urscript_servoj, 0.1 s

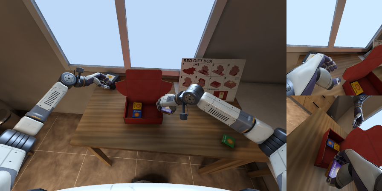R joints 40 44 -57 107 60 -59 -23, 507 -134 122, 14 -11 -98, 35 94 -6, 53, tips 15 13 124, 21 80 125, 4 80 125, -13 80 121, -27 83 109. L joints 37 40 -33 73 93 -49 10, 654 216 188, -6 -76 -64, -100 8 0, 28, tips 15 -25 125, 21 -69 125, 4 -68 125, -12 -69 122, -28 -71 109. Torso joints 842. Base. Head 0 50. Camera 128 0 709, 64 0 -77, 0 -100 0
servoj([0.6974, 0.7763, -0.9918, 1.8589, 1.0448, -1.0278, -0.4077]) # right
rq_move(116) # right
set_thumb([0.015, 0.013, 0.124]) # right
set_index([0.021, 0.080, 0.125]) # right
set_middle([0.004, 0.080, 0.125]) # right
set_ring([-0.013, 0.080, 0.121]) # right
set_little([-0.027, 0.083, 0.109]) # right
servoj([0.6526, 0.6968, -0.5714, 1.2766, 1.6250, -0.8610, 0.1672]) # left
rq_move(180) # left
set_thumb([0.015, -0.025, 0.125]) # left
set_index([0.021, -0.069, 0.125]) # left
set_middle([0.004, -0.068, 0.125]) # left
set_ring([-0.012, -0.069, 0.122]) # left
set_little([-0.028, -0.071, 0.109]) # left
set_torso([0.842])
set_base([0.000, 0.000, 0.0000])
set_head([0.0001, 0.8715])

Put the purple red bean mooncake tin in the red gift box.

servoj([0.8121, 0.6067, -1.0352, 1.6478, 1.1843, -1.0671, -0.6650]) # right
rq_move(154) # right
set_thumb([0.015, 0.034, 0.121]) # right
set_index([0.021, 0.068, 0.124]) # right
set_middle([0.004, 0.074, 0.124]) # right
set_ring([-0.012, 0.077, 0.121]) # right
set_little([-0.027, 0.082, 0.109]) # right
servoj([0.6523, 0.6967, -0.5707, 1.2761, 1.6262, -0.8612, 0.1659]) # left
set_thumb([0.015, -0.025, 0.124]) # left
set_little([-0.028, -0.072, 0.109]) # left
set_base([0.000, 0.000, -0.0002])
